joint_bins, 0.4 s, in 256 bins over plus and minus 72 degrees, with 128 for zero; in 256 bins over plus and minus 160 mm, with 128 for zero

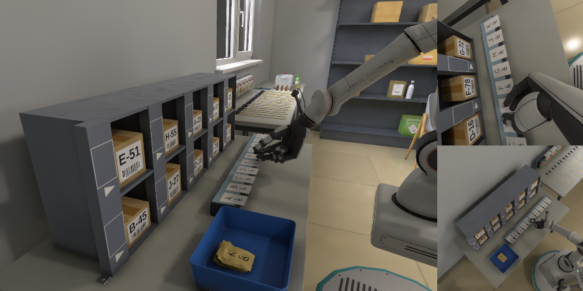R joints 4 -4 138 36 16 80, 598 40 105, 72 58 -39, 2 -57 -82, 15, tips 22 48 177, 33 85 178, 9 85 177, -14 57 94, -31 56 84. Torso joints 378. Base. Camera 249 925 485, 48 -80 -36, -85 -52 1

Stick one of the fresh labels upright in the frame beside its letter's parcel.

139 130 122 113 143 154 29 128 128 128 128 128 128 128 128 128 128 128 128 128 128 128 128 128 128 128
